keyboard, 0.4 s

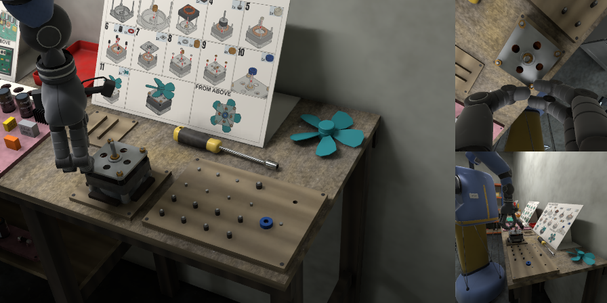R -312 700 891, 0 100 0, 10 0 -100, 0, tips 0 -13 159, 15 13 161, -15 5 157. Camera 766, -5 62 79, 100 7 0

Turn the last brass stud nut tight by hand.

> d2 f1 w5 e40 index 0 -1 -1
